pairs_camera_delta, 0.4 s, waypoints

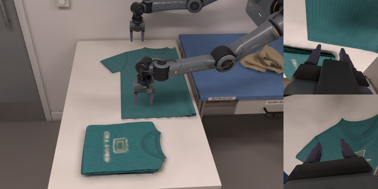R -31 -363 1896, -2 76 64, 100 -3 7, 61. L 9 32 1428, -2 77 64, 100 -2 7, 63. Base. Camera 1845, 2 -76 -64

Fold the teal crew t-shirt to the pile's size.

R: position x=-2 y=+45 z=+39 rotation rx=+0.0 ry=+0.0 rz=+0.1 | L: position x=-1 y=+46 z=+39 rotation rx=+0.0 ry=+0.0 rz=+0.1 | base forward=+0 left=+0 turn_left=+0.0
